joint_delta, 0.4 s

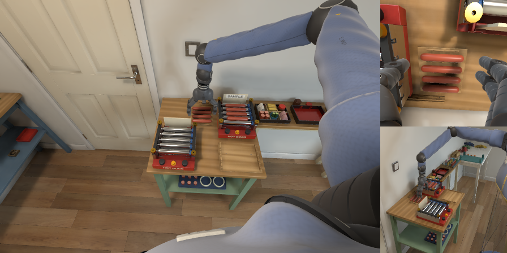R joints 93 42 -118 92 -65 2 71, 787 -333 119, -2 0 -100, 37 93 -1, 126, tips 0 -75 177, 15 74 178, -15 74 178. Torso joints 878. Base. Head -19 51. Camera 130 -33 868, 59 -20 -78, -33 -94 0

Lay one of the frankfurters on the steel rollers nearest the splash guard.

R458489497458534480468501t500500500i500500501m500500500 B500500500
